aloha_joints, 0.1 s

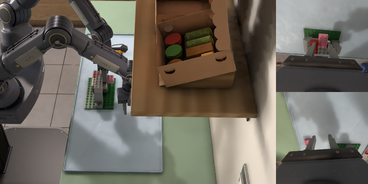R joints -18 59 -26 73 2 51 86, 583 -165 78, 0 0 -100, -99 -11 0, 42. L joints -30 50 -6 93 -18 47 40, 463 2 120, 0 -1 -100, 1 -100 1, 42. Torso joints 531. Base. Camera 646 -1364 1449, -2 69 -72, 100 2 -1
[-0.532, 0.866, -0.102, 1.624, -0.307, 0.827, 0.695, 0.39, -0.319, 1.032, -0.450, 1.281, 0.042, 0.896, 1.504, 0.39, 0.531, 0.000, 0.000, 0.000]

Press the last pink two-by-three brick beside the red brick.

[-0.476, 0.797, -0.110, 1.661, -0.315, 0.841, 0.632, 0.39, -0.312, 1.158, -0.436, 1.051, 0.058, 1.009, 1.546, 0.39, 0.531, 0.000, 0.000, 0.000]
